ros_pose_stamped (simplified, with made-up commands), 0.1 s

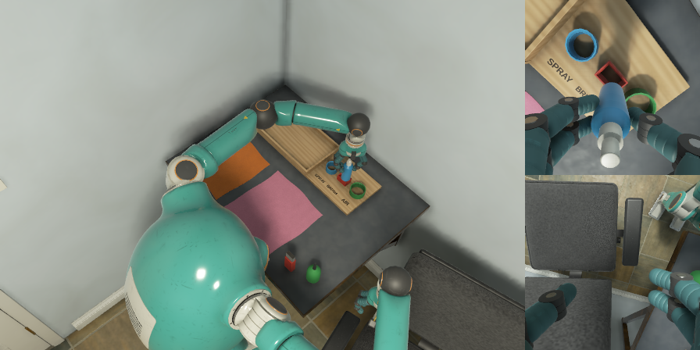R 349 -344 227, 0 0 -100, -49 87 0, 69, tips 0 -44 145, 12 43 146, -12 43 146. L 613 140 126, 0 0 -100, 82 -57 0, 25, tips 0 21 146, 12 -20 146, -12 -21 146. Base. Camera -111 -566 1550, 26 49 -83, 87 -50 -2
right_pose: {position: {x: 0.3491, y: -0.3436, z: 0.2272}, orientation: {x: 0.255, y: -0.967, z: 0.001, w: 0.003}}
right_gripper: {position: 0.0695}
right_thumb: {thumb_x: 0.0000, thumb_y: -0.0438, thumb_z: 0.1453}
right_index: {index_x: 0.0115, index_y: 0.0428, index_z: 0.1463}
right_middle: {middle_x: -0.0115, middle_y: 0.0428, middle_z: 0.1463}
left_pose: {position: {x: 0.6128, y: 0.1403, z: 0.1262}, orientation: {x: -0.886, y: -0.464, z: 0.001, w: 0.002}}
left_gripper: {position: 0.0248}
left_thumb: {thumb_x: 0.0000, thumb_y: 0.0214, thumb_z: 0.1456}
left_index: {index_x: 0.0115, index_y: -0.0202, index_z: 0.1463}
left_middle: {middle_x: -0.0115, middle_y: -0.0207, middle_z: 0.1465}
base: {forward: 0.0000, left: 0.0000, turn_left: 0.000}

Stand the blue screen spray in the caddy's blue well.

right_pose: {position: {x: 0.3490, y: -0.3435, z: 0.2270}, orientation: {x: 0.256, y: -0.967, z: 0.001, w: 0.003}}
right_gripper: {position: 0.0704}
right_thumb: {thumb_x: 0.0000, thumb_y: -0.0446, thumb_z: 0.1456}
right_index: {index_x: 0.0115, index_y: 0.0435, index_z: 0.1464}
right_middle: {middle_x: -0.0115, middle_y: 0.0435, middle_z: 0.1464}
left_pose: {position: {x: 0.6391, y: 0.1732, z: 0.1252}, orientation: {x: -0.886, y: -0.463, z: -0.001, w: 0.002}}
left_gripper: {position: 0.0098}
left_thumb: {thumb_x: 0.0000, thumb_y: 0.0080, thumb_z: 0.1410}
left_index: {index_x: 0.0115, index_y: -0.0097, index_z: 0.1427}
left_middle: {middle_x: -0.0115, middle_y: -0.0102, middle_z: 0.1429}
base: {forward: -0.0001, left: 0.0001, turn_left: 0.000}
